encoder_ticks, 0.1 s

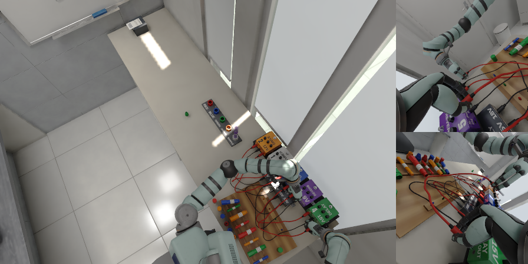R joints 84 46 -43 72 134 -101 -18, 607 -118 104, -2 0 -100, -1 100 0, 9, tips 12 28 105, 17 49 106, 4 49 105. L joints 99 41 -47 66 136 -103 -8, 611 50 197, -1 0 -100, -4 100 0, 9, tips 13 -27 104, 18 -48 105, 4 -49 105. Torso joints 141. Base. Camera 178 14 1509, 15 40 -90, 86 -50 -8
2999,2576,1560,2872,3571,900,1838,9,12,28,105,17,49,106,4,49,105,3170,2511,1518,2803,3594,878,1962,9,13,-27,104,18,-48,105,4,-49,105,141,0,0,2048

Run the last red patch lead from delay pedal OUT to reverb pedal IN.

2992,2571,1561,2867,3560,907,1827,0,15,47,99,17,37,101,4,42,102,3166,2510,1519,2803,3588,882,1959,0,15,-45,98,17,-36,101,4,-43,102,141,0,0,2048
